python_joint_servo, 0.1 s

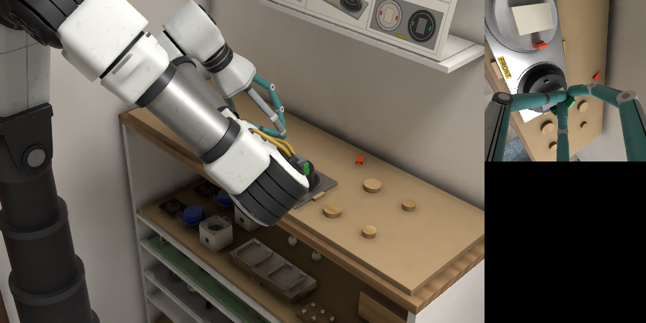R joints 31 36 -68 134 8 -115 111, 468 -167 982, 49 -28 -82, 59 -59 55, 6, tips 0 -5 197, 12 4 199, -10 1 198. Torso joints 497. Base. Camera -375 -1000 1688, 56 63 -55, 74 -67 -2
arm.servo_j([0.536, 0.633, -1.195, 2.335, 0.132, -2.004, 1.929])
arm.gripper.move(0.006)
arm.move_thumb(0.000, -0.005, 0.197)
arm.move_index(0.012, 0.004, 0.199)
arm.move_middle(-0.010, 0.001, 0.198)
torso.move(0.497)
base.move(0.000, 0.000, 0.000)

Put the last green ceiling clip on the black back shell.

arm.servo_j([0.738, 0.661, -1.304, 2.315, 0.425, -2.042, 2.252])
arm.gripper.move(0.000)
arm.move_thumb(0.000, -0.005, 0.196)
arm.move_index(0.003, 0.002, 0.195)
arm.move_middle(-0.001, 0.000, 0.195)
